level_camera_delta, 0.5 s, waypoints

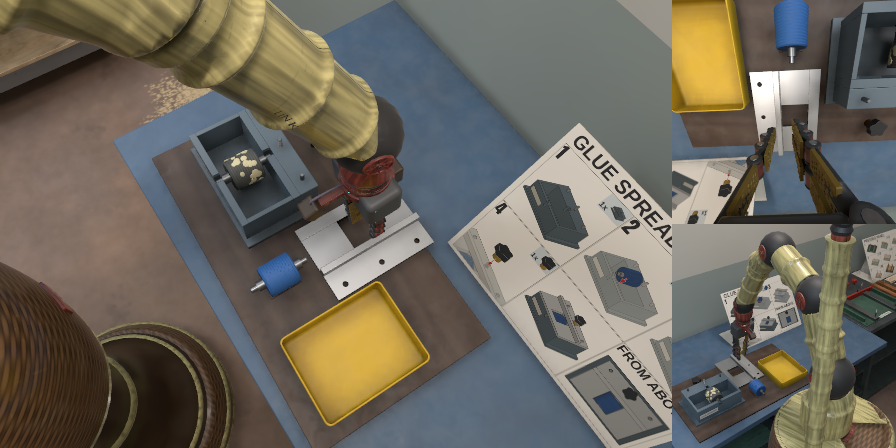R 78 712 300, 11 99 7, -53 0 85, 26. Camera 832, 3 92 38, 100 -4 0

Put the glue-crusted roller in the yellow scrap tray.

R394467552516500474550
